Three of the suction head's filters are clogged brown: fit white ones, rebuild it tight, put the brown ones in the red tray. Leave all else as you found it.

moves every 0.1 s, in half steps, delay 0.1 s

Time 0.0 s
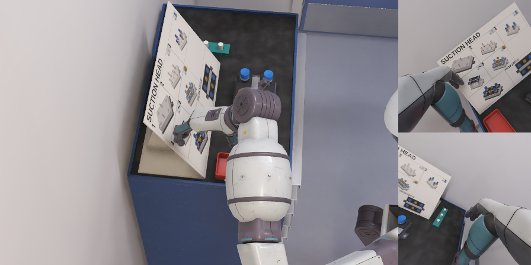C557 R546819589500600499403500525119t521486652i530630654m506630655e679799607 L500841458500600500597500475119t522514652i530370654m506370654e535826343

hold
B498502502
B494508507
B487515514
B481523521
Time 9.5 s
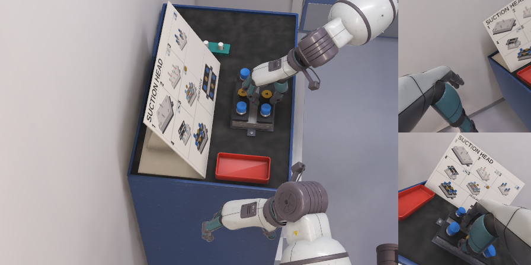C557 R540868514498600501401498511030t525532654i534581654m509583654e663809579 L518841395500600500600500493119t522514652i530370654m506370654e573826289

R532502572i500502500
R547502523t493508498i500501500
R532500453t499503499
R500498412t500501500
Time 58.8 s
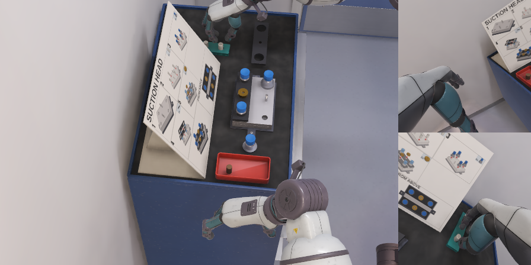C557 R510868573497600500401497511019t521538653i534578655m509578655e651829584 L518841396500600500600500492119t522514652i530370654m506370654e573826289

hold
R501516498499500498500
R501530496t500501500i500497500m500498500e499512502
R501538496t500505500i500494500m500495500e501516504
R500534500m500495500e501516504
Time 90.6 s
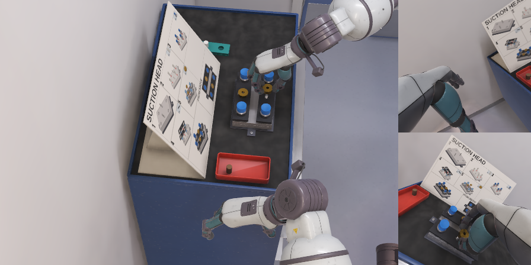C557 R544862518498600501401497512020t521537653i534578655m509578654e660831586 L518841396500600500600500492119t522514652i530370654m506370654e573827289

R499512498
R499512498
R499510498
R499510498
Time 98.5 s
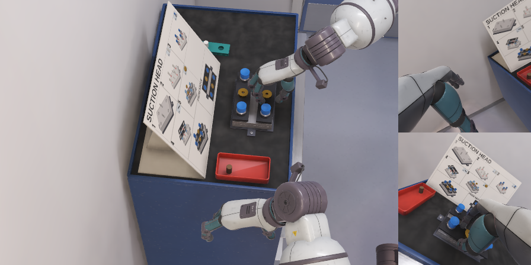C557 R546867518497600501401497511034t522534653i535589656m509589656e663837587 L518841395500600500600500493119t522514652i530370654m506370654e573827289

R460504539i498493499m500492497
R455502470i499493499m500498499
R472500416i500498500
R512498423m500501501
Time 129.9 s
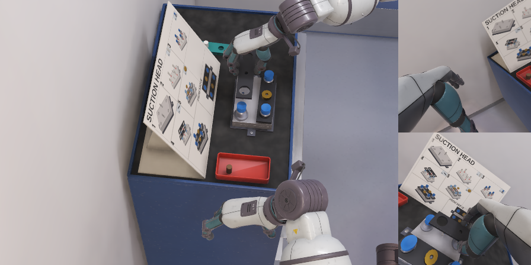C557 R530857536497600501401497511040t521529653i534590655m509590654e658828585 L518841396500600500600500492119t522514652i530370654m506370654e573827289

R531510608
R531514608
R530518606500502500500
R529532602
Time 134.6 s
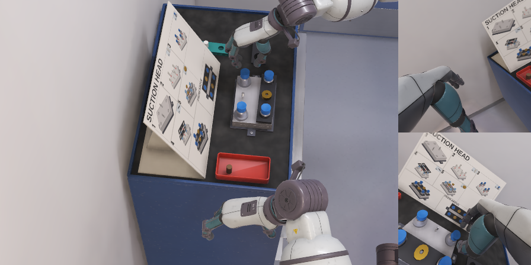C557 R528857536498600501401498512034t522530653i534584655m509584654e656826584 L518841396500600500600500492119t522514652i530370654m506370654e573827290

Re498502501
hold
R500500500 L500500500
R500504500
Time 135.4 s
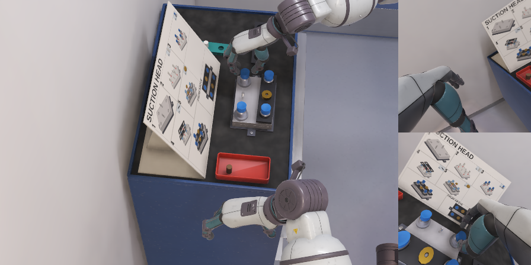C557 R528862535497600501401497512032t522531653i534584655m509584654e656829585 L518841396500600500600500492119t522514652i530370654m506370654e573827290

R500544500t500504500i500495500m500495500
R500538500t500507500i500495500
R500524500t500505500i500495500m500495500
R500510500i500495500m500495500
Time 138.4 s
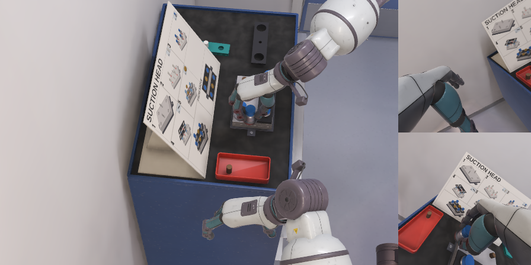C557 R530862488497600501401497511020t521537653i534578654m509578654e636801569 L518841396500600500600500492119t522514652i530370654m506370654e573827290

R502572464e463504488
R500558485
R501548496t502511497i499494498m500495498
R500528500t500504499i500498499m500498499
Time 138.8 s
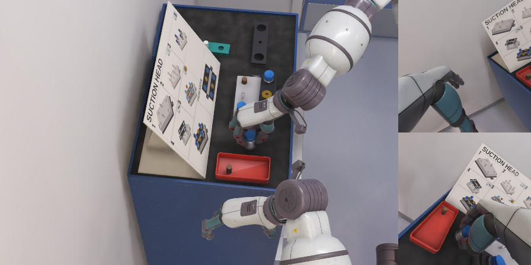C557 R530876481497600500401497511020t522537653i534578655m509578654e630802568 L518841396500600500600500492119t522514652i530370654m506370654e573827290

R500510500t500499500i500501500m500501500
hold
Rt500499500i500501500m500501500
R501502502i500501500m500501500
Rt500497500i500503500m500503500
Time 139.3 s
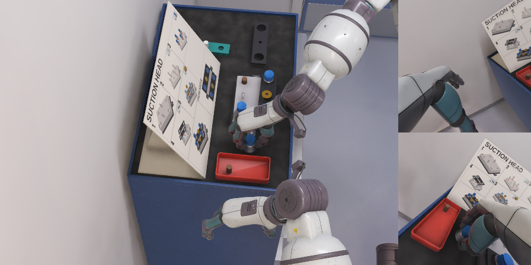C557 R530878481497600500401497511024t522535653i534580655m509580654e630803568 L518841396500600500600500492119t522514652i530370654m506370654e573827290

Rt500496500i500505500m500505500
Rm500503500
Rt500499500m500502500
R500486500m500501500
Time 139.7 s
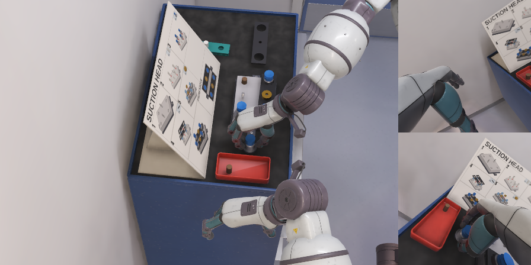C557 R530879481497600500401497511032t522531653i534584655m509584654e630803568 L518841396500600500600500492119t522514652i530370654m506370654e573827290

R500462500
R500436506
R499418519
R499420544t500503500i500496500m500497500e541506517
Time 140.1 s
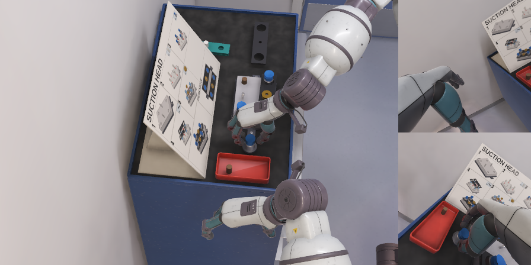C557 R530870482497600500401497511032t522532653i534585655m509584654e634800568 L518841396500600500600500492119t522514652i530370654m506370654e573827290

R498436576t500504500i500495500m500496500e549530531
R496460604t500504500i500495500m500496500e555550542
R496480616t500503500i500496500m500496500e553560543
R496500618t500501500i500498500m500499500e550568541
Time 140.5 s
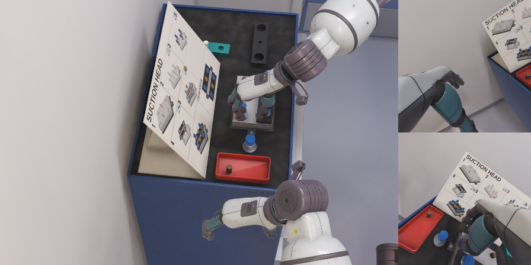C557 R530857499497600500401497511024t522536653i534580655m509581654e645809576 L518841396500600500600500492119t522514652i530370654m506370654e573827290

R498510616t500506499i499496499m500497499e546568536
R496518612t500501500i499500500m500499500e541570531
R496526610t500503500i500498500m500498500
R497530593501502498500t500507498i500496499m500496499
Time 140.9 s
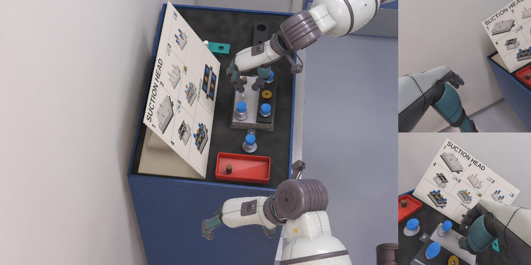C557 R529860523497600499401497511018t522539653i533577654m509578654e654824583 L518841396500600500600500492119t522514652i530370654m506370654e573827289

R497530566t499500500i501500500m500500501
R498522534t500497501m500501501
R499512511i500504501
Rm500501500
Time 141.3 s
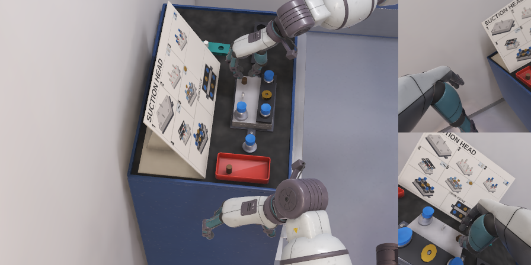C557 R528865535498600499401498511017t521539653i534577654m509577655e657829585 L518841396500600500600500492119t522514652i530370654m506370654e573827290

Rt500499500
hold
R500508500
R502520499501500502500
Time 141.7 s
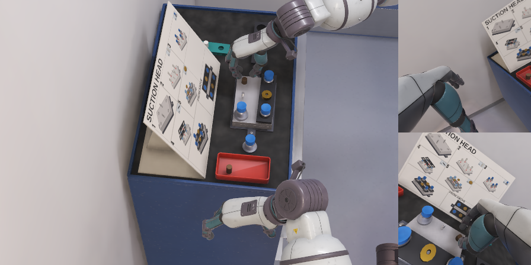C557 R528865535498600500401498512020t522538653i534578655m509578655e657830585 L518841396500600500600500492119t522514652i530370654m506370654e573827290

R502532499t500504500i500496500m500496500
R500534500t500505500i500494500m500495500
R498526501m500495500
R500514500502500499500t500504500i500494500m500495500
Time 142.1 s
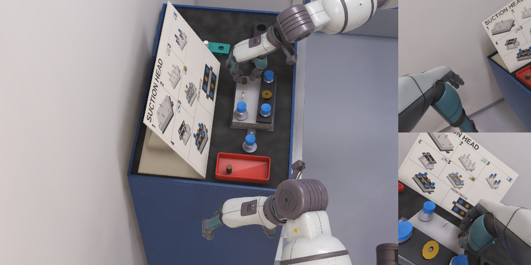C557 R528871535497600500401497512012t522541653i534574655m509574655e658832586 L518841396500600500600500492119t522514652i530370654m506370654e573827290

Rt500504500i500494500m500495500
Rt500502500i500494500m500495500
Rt500502499i500498499m500499499
Rt500506498i499498498m500498498
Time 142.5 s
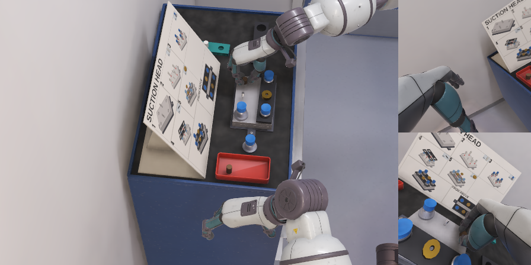C557 R528872535497600501401497512007t522543654i534570656m509570655e657832586 L518841396500600500600500492119t522514652i530370654m506370654e573827290

Rt501510497i499497498m500497498
R500490500m500496498
R499470498i499495498
R499454490m499495498
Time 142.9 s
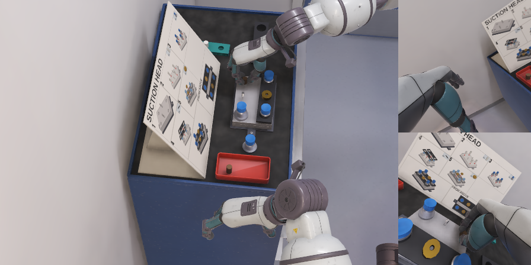C557 R528871535497600501401497512006t522544653i534570655m509571654e657831585 L518841396500600500600500492119t522514652i530370654m506370654e573827290

R499450475
R496452451i499496499
R494454425e469444480
R494456404
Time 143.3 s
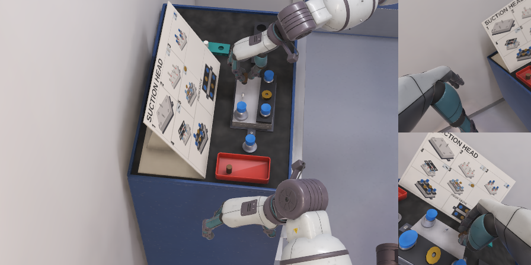C557 R528861528497600501401497512005t522544653i534570654m508570654e653822582 L518841396500600500600500492119t522514652i530370654m506370654e572827290

R495462395
R494470391
R494486389
R493504387e443440457
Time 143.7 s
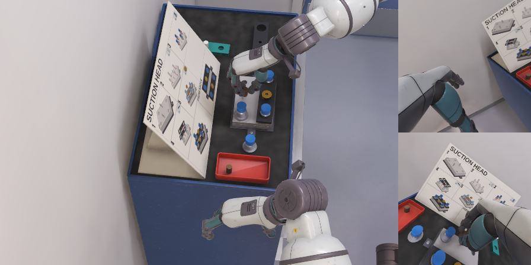C557 R527854506497600501401497512005t522544653i534570655m508570654e643806574 L518841396500600500600500492119t522514652i530370654m506370654e572827290

R493518389e440448455
R492526392
R492528392
R495530393
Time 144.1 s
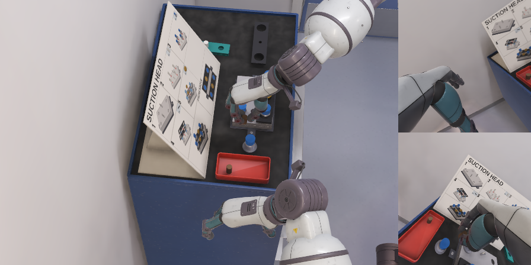C557 R526858483498600502401497512005t522544653i534570655m508570654e630794563 L518841396500600500600500492119t522514652i530370654m506370654e572827290

R495530395
R495532414
R496534445e457492469
R498528473e474506491
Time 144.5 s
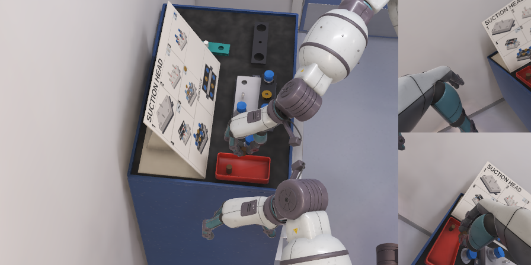C557 R525865463498600502401498512005t522544653i534570655m508570654e618787551 L518841396500600500600500492119t522514652i530370654m506370654e572827290

Re492506500
hold
R502500499498498501500
hold
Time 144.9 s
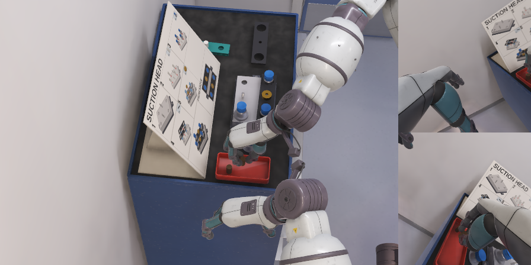C557 R525867461497600501401497512005t522544653i534570655m508570654e617788551 L518841396500600500600500492119t522514652i530370654m506370654e572827290

hold
R497512503
R495524504
R494532502
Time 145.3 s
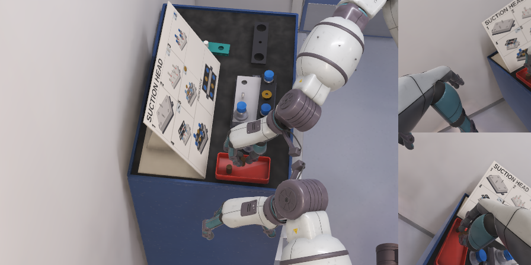C557 R524869461497600500401497511005t522544653i534570655m508570654e616789551 L518841396500600500600500492119t522514652i530370654m506370654e572827290

R498530501
R500528500
R500524500t500506498m500497499
R500518500t500502500i500499500m500499500
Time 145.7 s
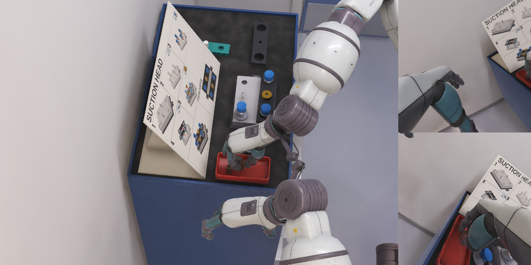C557 R524875461497600501401497511005t522544653i534570655m508570654e614790551 L518841396500600500600500492119t522514652i530370654m506370654e572827290

Rt500499500i500501500m500501500
hold
Rt500499500i500501500
Rt500499500i500501500m500501500
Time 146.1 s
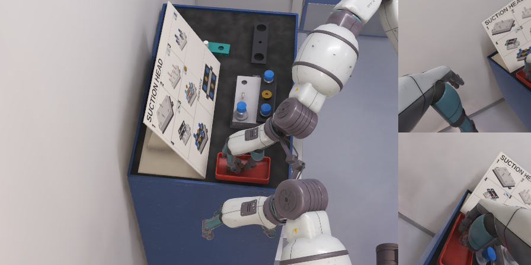C557 R524877461497600500401497511008t522543653i534571655m508571654e614790551 L518841396500600500600500492119t522514652i530370654m506370654e572827290

Rt500497500i500503500m500503500
Ri500504500m500504500
Ri500503500m500503500
R501486502t501500500i500502500
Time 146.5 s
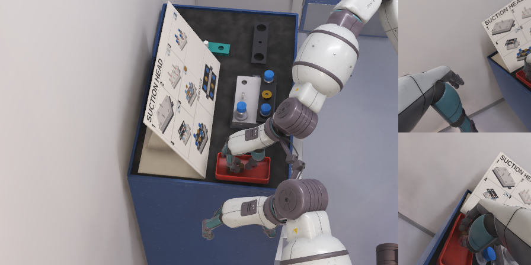C557 R524877461497600500401497511014t521540653i534574655m508574654e614790551 L518841396500600500600500492119t522514652i530370654m506370654e572827290

R500464506t500501500
R500448529t500498500i500503500m501503500
R502446562500502500500
R505450591
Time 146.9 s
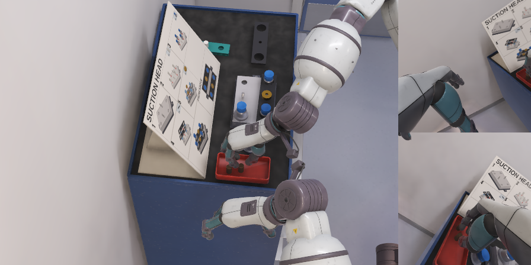C557 R524869465497600501401497511016t522540653i534577655m509577654e621790555 L518841396500600500600500492119t522514652i530370654m506370654e573827290

R505458605m500501500e570542565
R505464607e568550565
R503468608e564552558
R503476608
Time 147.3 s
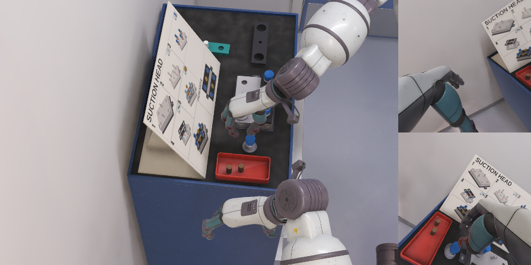C557 R525860487497600500401497512019t521538653i534578655m509578654e635800568 L518841396500600500600500492119t522514652i530370654m506370654e573827290

R505486611
R505494611
R505500613
R505508613
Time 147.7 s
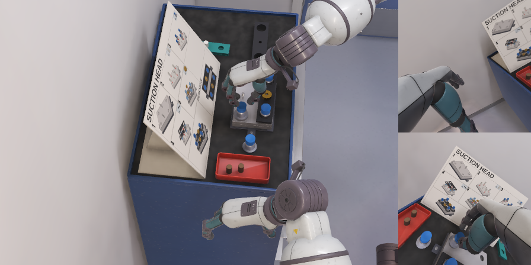C557 R525857510497600500401497511019t521538653i534578655m509578654e647812578 L518841396500600500600500492119t522514652i530370654m506370654e573827289

R505510611e543568533
R505512611e538568528
R505512611e537564524
R505514611e533558519
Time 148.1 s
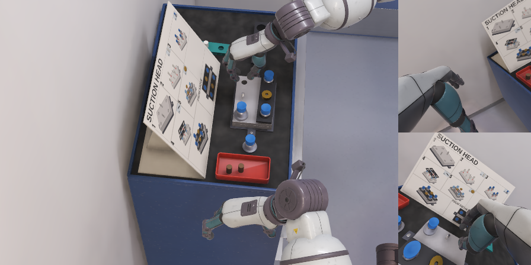C557 R526859533497600500401497511019t521538653i534578655m509578654e656826584 L518841396500600500600500492119t522514652i530370654m506370654e573827290

R503514612e530554516
R491514609
R473516604
R448516589
